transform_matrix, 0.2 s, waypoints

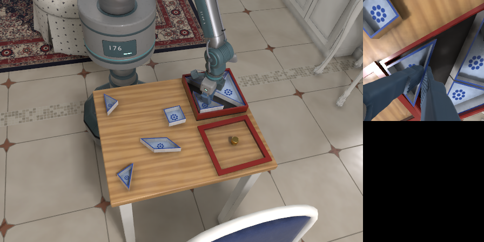R 477 343 45, -1 1 -100, -80 60 1, 2. Base. Camera 1236 44 1007, -56 15 -81, 13 99 9
matrix: -0.597 -0.802 -0.008 0.477 -0.802 0.597 0.010 0.343 -0.003 0.013 -1.000 0.045; gripper: 0.002
base: 0.000 0.000 0.000

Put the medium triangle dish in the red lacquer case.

matrix: -0.596 -0.803 -0.006 0.477 -0.803 0.596 0.010 0.343 -0.004 0.010 -1.000 0.034; gripper: 0.000
